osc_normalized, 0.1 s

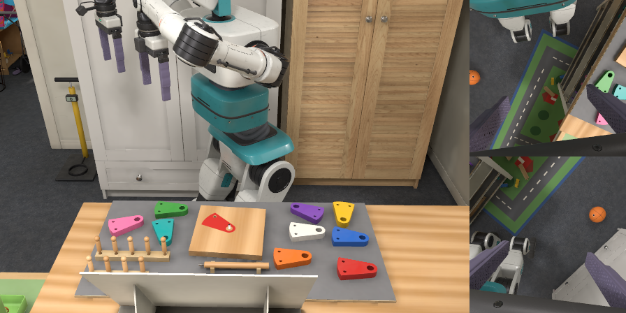R 323 -299 1089, 0 0 -100, 0 -100 0, 128. L 304 19 1105, 0 0 -100, 0 100 0, 128. Base. Camera 795 1252 1681, -45 -72 -53, -85 53 -1

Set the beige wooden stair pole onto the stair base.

[0.000, 0.000, 0.000, 0.000, 0.000, 0.000, -1.00, 0.001, 0.002, 0.000, 0.000, 0.000, 0.000, -1.00, 0.024, 0.003, 0.098]
